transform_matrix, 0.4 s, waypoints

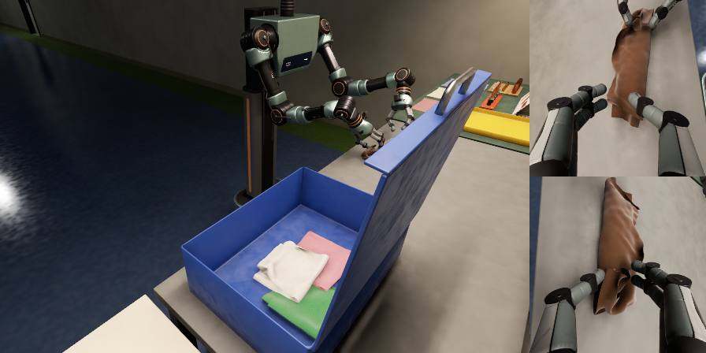R 609 -84 870, 40 53 -75, 88 -1 47, 36, tips 0 -27 146, 12 27 147, -12 26 147. L 640 83 907, 28 -56 -78, -94 0 -34, 30, tips 0 24 146, 12 -24 147, -12 -22 146. Base. Camera 1051 -1263 1458, -56 63 -54, 74 67 0
right matrix: -0.240 0.884 0.402 0.609 0.851 -0.008 0.526 -0.084 0.468 0.468 -0.750 0.870; gripper: 0.036; thumb: 0.000 -0.027 0.146; index: 0.012 0.027 0.147; middle: -0.012 0.026 0.147
left matrix: -0.194 -0.939 0.284 0.640 -0.826 0.001 -0.563 0.083 0.529 -0.344 -0.776 0.907; gripper: 0.030; thumb: 0.000 0.024 0.146; index: 0.012 -0.024 0.147; middle: -0.012 -0.022 0.146
base: 0.000 0.000 0.000

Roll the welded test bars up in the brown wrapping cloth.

right matrix: -0.212 0.906 0.368 0.610 0.862 -0.004 0.507 -0.084 0.461 0.424 -0.779 0.873; gripper: 0.020; thumb: 0.000 -0.017 0.146; index: 0.012 0.019 0.147; middle: -0.012 0.019 0.147
left matrix: -0.195 -0.939 0.284 0.640 -0.826 0.001 -0.563 0.083 0.529 -0.344 -0.776 0.907; index: 0.012 -0.023 0.147; middle: -0.012 -0.023 0.146
